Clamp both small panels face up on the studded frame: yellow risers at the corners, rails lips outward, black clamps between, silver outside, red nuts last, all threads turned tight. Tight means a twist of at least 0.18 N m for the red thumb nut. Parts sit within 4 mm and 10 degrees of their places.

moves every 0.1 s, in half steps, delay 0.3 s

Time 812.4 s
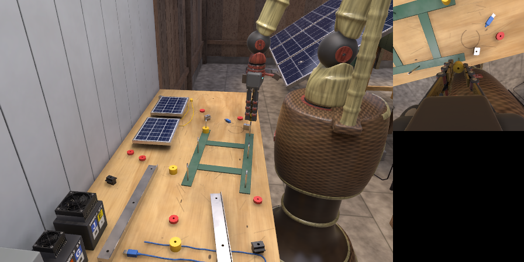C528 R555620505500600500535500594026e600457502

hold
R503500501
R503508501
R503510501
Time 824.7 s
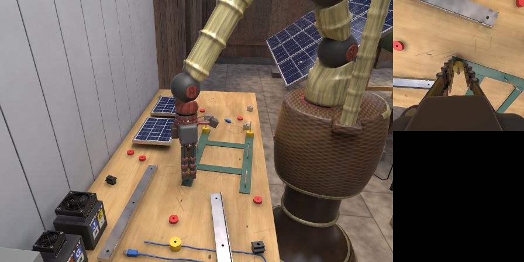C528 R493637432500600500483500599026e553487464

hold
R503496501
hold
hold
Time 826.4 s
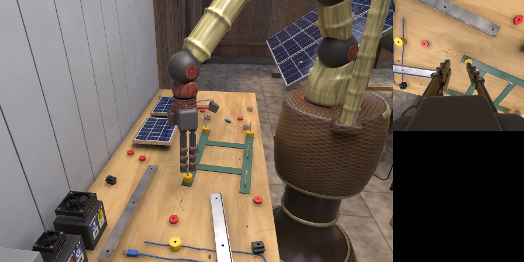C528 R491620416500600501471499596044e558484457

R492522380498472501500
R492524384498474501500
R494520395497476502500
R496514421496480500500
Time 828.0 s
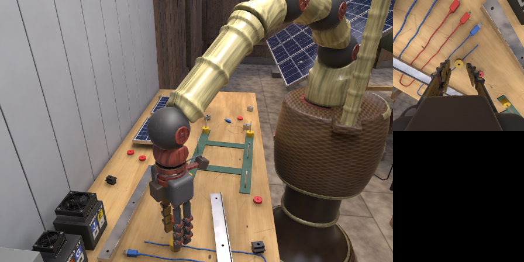C528 R487635367500600500436500577044e552513431

R504498502500500500500
hold
hold
R503496501
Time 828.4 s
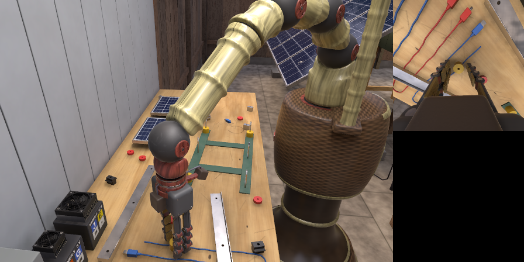C528 R487640367500600500436500577044e551514431

hold
hold
hold
hold
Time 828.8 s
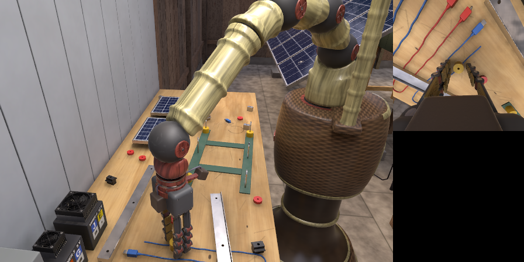C528 R487640367500600500436500577037e551515431

R504480502
R510460508
R526444529
R546440552
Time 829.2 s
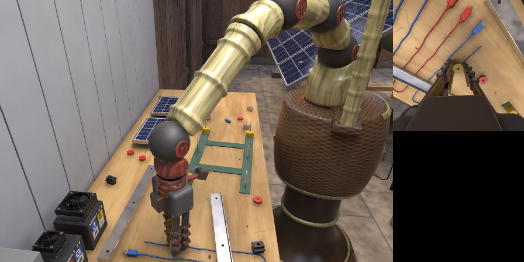C528 R487640367500600500436500577026e551515431

R565450571
R578464582
R581474587
R581472587
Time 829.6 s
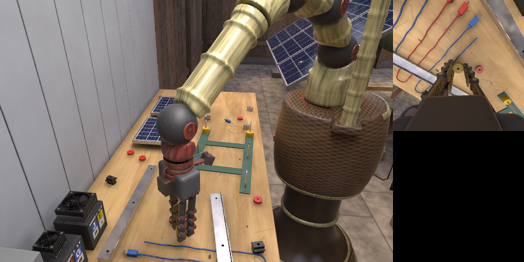C528 R494630375499600499436500577026e558498438

R582472589
R582472589
R580472590
R579474588
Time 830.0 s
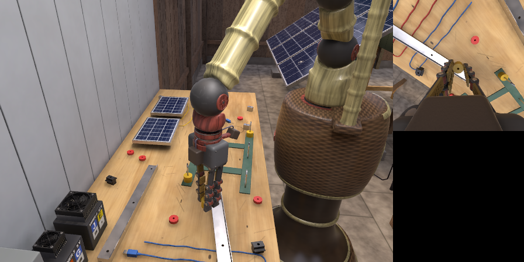C528 R511624393499600499436500577026e569482449

R577484585
R570494577
R553500559
R536502537
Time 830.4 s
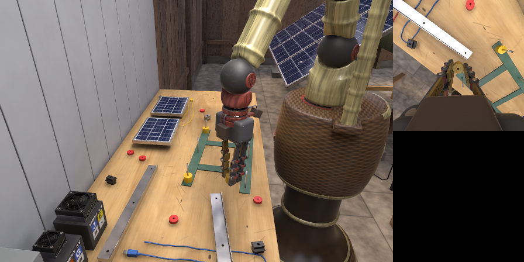C528 R528619412499600499436500577026e580470461

R517500518
hold
hold
hold
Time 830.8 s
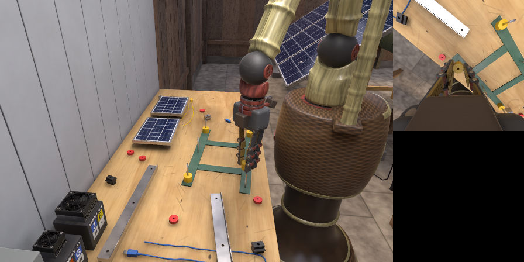C528 R538620423500600500436500577026e584467465

R503504501
R503514501
R503518501
R503514501
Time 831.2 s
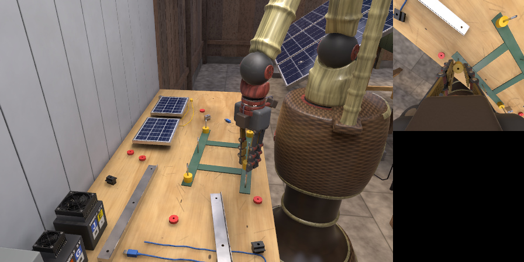C528 R538620423500600500436500577026e584467465

R503506501
hold
hold
R503504501
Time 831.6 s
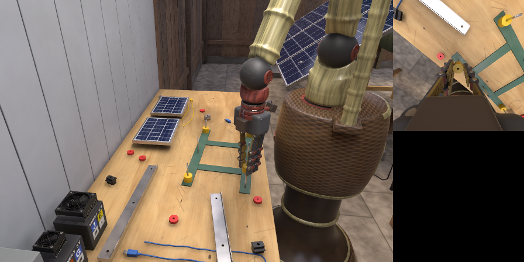C528 R538624423500600500436500577026e583469464

R501512502
R501516502
R501512502
R503506501
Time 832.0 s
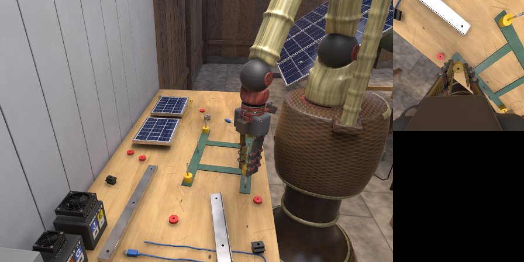C528 R538626423500600500436500577026e582470463

hold
hold
hold
R503510501
